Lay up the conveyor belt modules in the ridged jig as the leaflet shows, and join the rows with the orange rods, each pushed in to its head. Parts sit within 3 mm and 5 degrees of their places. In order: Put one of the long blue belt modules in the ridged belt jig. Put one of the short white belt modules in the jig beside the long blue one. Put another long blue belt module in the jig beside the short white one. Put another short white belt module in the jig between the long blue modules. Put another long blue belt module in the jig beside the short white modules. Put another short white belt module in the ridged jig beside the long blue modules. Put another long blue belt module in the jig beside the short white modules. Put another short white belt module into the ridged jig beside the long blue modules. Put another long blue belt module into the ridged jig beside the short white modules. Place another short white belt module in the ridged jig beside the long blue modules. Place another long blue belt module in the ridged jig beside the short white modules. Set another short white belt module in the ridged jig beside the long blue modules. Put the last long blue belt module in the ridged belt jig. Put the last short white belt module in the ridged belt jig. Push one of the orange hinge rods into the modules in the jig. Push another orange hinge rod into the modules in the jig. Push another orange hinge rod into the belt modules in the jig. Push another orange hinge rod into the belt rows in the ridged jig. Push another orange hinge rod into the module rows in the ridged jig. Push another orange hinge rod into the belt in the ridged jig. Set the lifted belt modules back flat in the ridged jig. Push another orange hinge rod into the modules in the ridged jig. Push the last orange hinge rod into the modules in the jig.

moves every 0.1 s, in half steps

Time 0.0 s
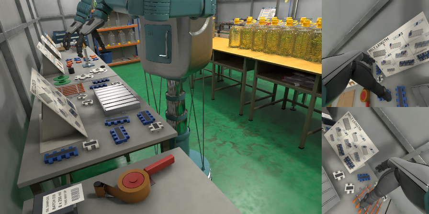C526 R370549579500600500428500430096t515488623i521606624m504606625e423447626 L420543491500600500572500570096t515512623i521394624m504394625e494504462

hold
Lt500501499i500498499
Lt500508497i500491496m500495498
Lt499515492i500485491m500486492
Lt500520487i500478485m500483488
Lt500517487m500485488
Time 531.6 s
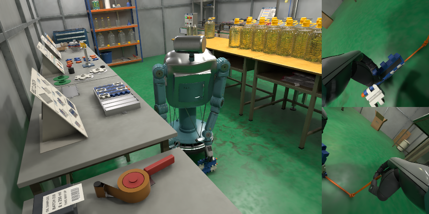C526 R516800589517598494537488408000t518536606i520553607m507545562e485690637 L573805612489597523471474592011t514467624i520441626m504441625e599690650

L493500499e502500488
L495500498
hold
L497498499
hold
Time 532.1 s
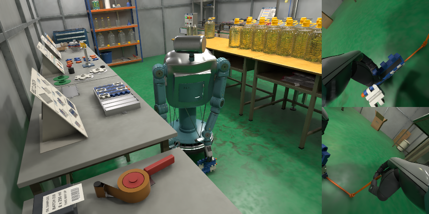C526 R516800589517598494537488408000t518536606i520553607m507545562e485690637 L572805612489597523471474592011t514467624i520441626m504441625e599690648

hold
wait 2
L500500500501500502500
L502500499
hold
L502500499
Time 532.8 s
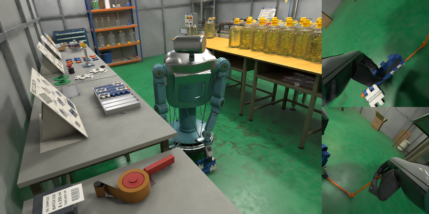C526 R517800589517598494537488408000t518536606i520553607m507545562e485690637 L572805612488596524471474592011t514467624i520441626m504441625e599690648

hold
hold
hold
hold
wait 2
L497500499
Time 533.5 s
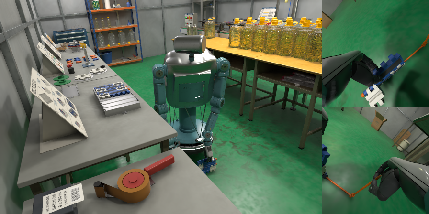C526 R517800589517598494537488408000t518536606i520553607m507545562e485690637 L572805612488596524471474592011t514467624i520441626m504441625e599690648

hold
L499498498
hold
hold
hold
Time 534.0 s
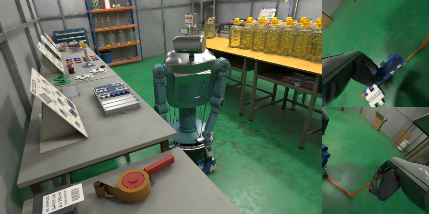C526 R517800589517598494537488408000t518536606i520553607m507545562e485690637 L572805612488596524471474592011t514467624i520441626m504441625e599690648

hold
hold
L497500499
L495500498
L493498499e502500490
L495498498e504500489
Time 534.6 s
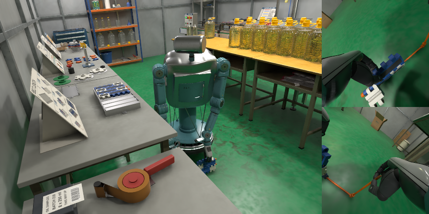C526 R516800589517598494537488408000t518536606i520553607m507545562e485690637 L571805611488596524471474592011t514467624i520441626m504441625e599690646

L497500497e500500491
L492500497t506469487m501509495e497500493
L490498498e496500491
L492498497e496500491
L492498497e496500491
